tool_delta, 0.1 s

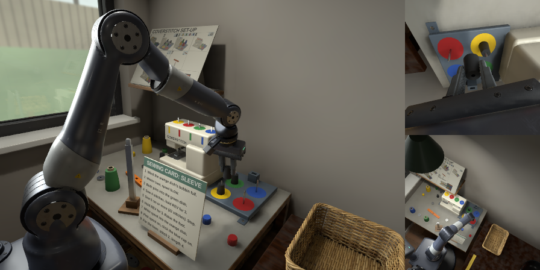R 102 372 700, 12 96 24, -88 0 47, 27. Base. Camera 520, 1 33 94, 100 -4 0

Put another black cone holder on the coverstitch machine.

R493458507503497504495 B500500500
